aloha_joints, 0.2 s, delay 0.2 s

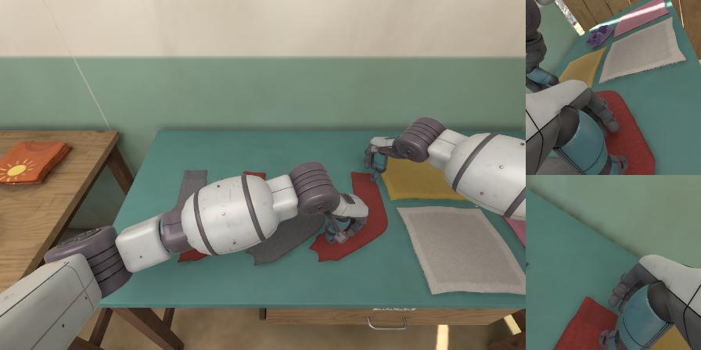R joints 76 57 -68 93 44 -55 49, 799 -362 855, 1 0 -100, 100 -7 1, 41, tips 22 27 153, 30 89 154, 6 89 154. L joints 69 17 -71 107 41 -68 17, 561 -209 854, 0 0 -100, -47 88 0, 40, tips 21 -28 153, 30 -88 155, 6 -88 154. Torso joints 491. Base. Head 0 46. Camera 189 0 1459, 70 0 -72, 0 -100 0
[1.209, 0.304, -1.243, 1.870, 0.724, -1.191, 0.299, 0.33, 0.021, -0.028, 0.153, 0.030, -0.088, 0.155, 0.006, -0.088, 0.154, 1.333, 0.991, -1.190, 1.632, 0.764, -0.962, 0.849, 0.34, 0.022, 0.027, 0.153, 0.030, 0.089, 0.154, 0.006, 0.089, 0.154, 0.491, 0.000, 0.000, 0.000, 0.001, 0.798]

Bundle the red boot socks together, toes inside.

[1.202, 0.303, -1.244, 1.866, 0.723, -1.176, 0.292, 0.33, 0.021, -0.028, 0.153, 0.030, -0.088, 0.155, 0.006, -0.088, 0.154, 1.330, 0.990, -1.191, 1.631, 0.762, -0.960, 0.850, 0.34, 0.022, 0.027, 0.153, 0.030, 0.089, 0.154, 0.005, 0.089, 0.154, 0.491, 0.000, 0.000, 0.000, 0.001, 0.797]
